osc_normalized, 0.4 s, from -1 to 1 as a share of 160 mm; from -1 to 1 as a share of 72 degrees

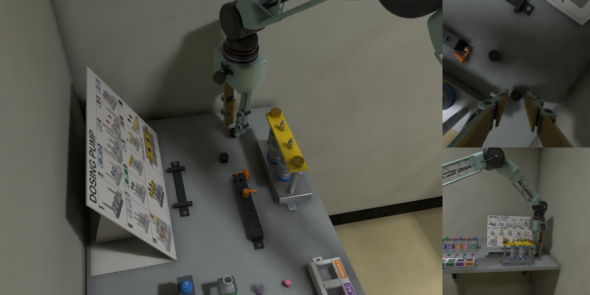R 397 -890 50, 0 0 -100, 42 -91 0, 40. Base. Camera 658 -42 885, -18 -66 -73, -98 22 4

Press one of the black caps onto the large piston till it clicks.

[-0.001, 0.002, -0.109, 0.000, 0.000, 0.000, 0.55, 0.000, 0.000, 0.000]
